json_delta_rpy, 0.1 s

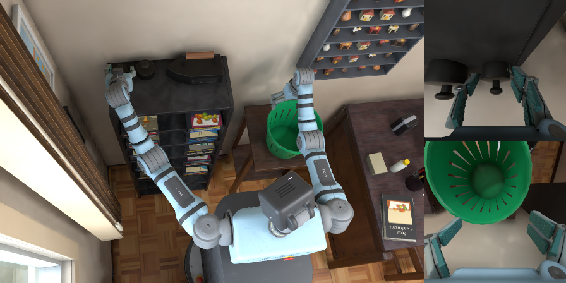R 553 -212 1126, 0 0 -100, 0 100 0, 120. L 646 448 1328, 76 -1 -65, 1 100 0, 66. Camera -128 334 2647, 33 -13 -93, -13 -99 9

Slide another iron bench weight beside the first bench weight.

{"left": {"position": {"x": -4.5, "y": -0.1, "z": 3.8}}}
